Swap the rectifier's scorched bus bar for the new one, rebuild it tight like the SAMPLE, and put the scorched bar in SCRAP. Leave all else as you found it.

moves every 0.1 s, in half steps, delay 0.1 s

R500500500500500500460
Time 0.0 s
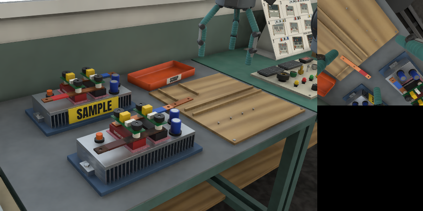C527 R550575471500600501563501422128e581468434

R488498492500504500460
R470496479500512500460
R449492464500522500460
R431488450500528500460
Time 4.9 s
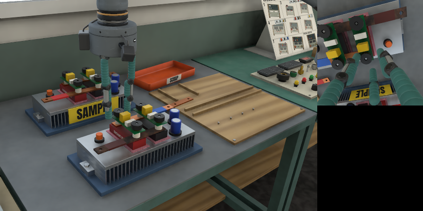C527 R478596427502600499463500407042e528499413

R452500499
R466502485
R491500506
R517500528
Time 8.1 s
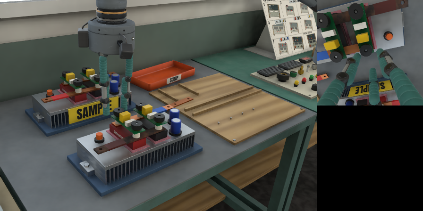C527 R478596429500600499463499407041e529498414

R484502504
R479502523
R468500523
R461502509
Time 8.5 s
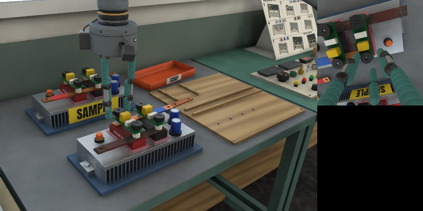C527 R478595428501600500463500407042e529499413

R460502492
R468502485
R491502506
R515500526
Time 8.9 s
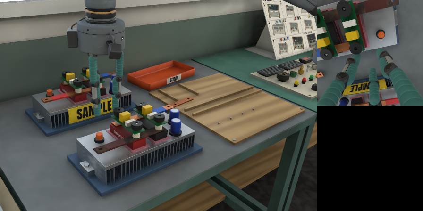C527 R470595429501600500464500407041e525505414

R543498511
R555498472
R533498459
R502500471
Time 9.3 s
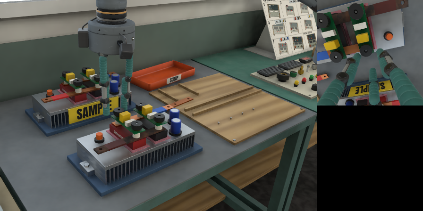C527 R478596429500600499463499407041e529498414

R484502504
R479502523
R468502523
R461502509
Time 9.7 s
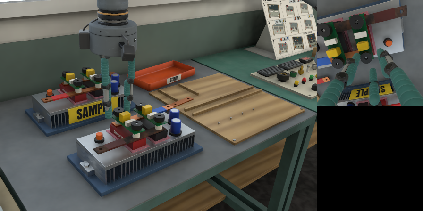C527 R477595428501600500463500407042e529499413

R460502492
R469502486
R491500506
R517500528
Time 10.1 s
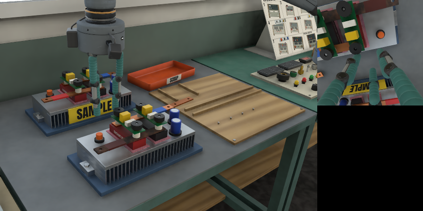C527 R470596429501600500464500407041e525505414

R543498511
R556500474
R539498463
hold
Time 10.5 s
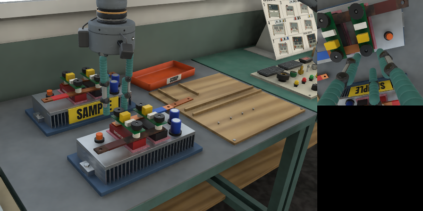C527 R478596429500600499463499407041e530498414

hold
R500502504
hold
R494500490
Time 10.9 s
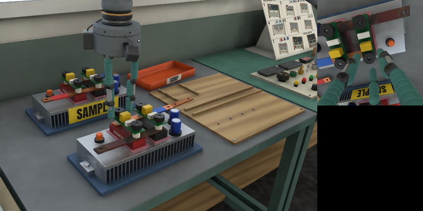C527 R480596428500600500463500407041e531496412

R485500489
R483502505
R479500519
R469500521
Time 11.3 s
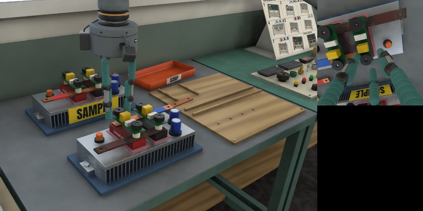C527 R478595426501600500463500407042e529498412

R461500511
R460502492
R471502486
R491502506
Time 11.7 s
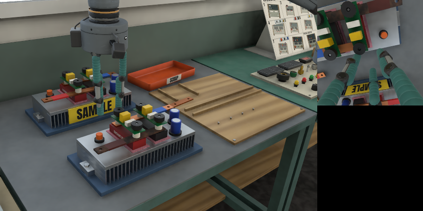C527 R472595430501600500464500407041e526504415

R515502526
R543498511
R555498472
R533498457
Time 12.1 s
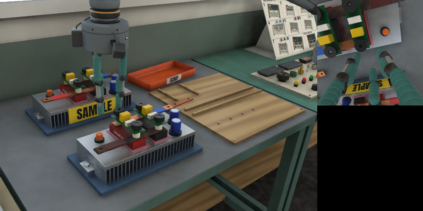C527 R475596432500600500463500407041e527501416

R502500471
R485502506
R479502523
R468500523
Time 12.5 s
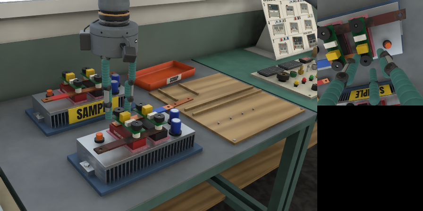C527 R478595426501600500463500407042e529497412

R461502509
R461502494
R469502486
R491500504
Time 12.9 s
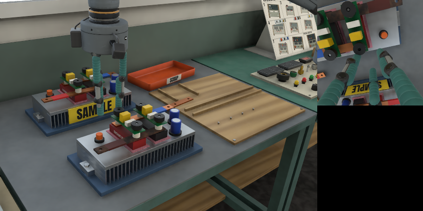C527 R472596430501600500464500407041e526504415

R515500526
R543498511
R556498474
R533498457
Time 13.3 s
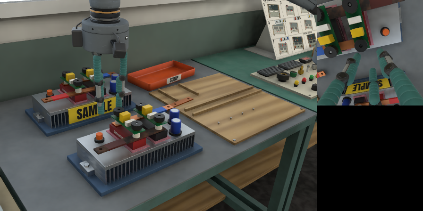C527 R475596432500600500463500407041e527501416

R500500472
R484502504
R479502523
R468502521
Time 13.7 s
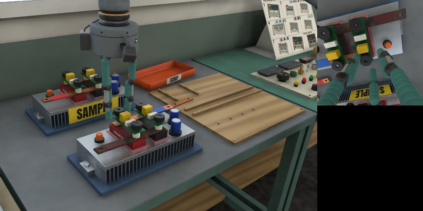C527 R478595426501600500463500407042e529497412

R461502509
R462502491
R469502486
R491500506
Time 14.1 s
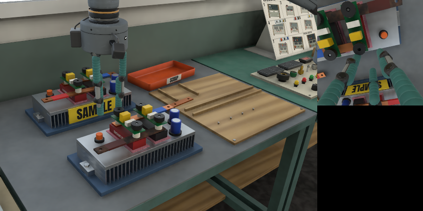C527 R472595430501600500464500407041e526504414

R515500526
R543498511
R556500474
R533498457
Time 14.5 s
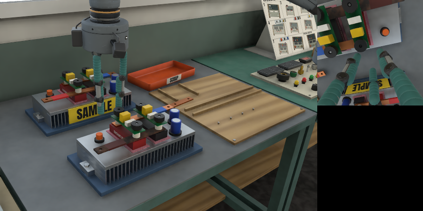C527 R475596432500600500463500407041e527501415

R502498471
R484502504
R479504523
R468502523
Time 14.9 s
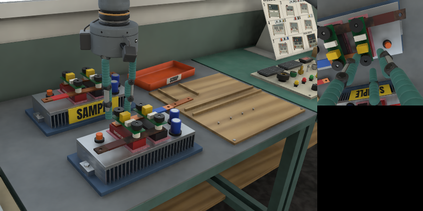C527 R478595426501600500463500407042e529497412

R461502509
R461502494
R469502486
R491502506
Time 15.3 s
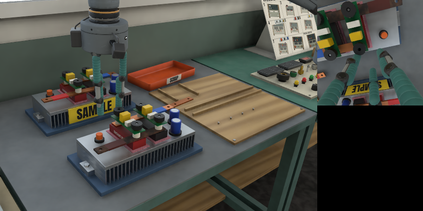C527 R472595430501600500464500407041e526504415

R515500526
R542498509
R556498474
R533498459
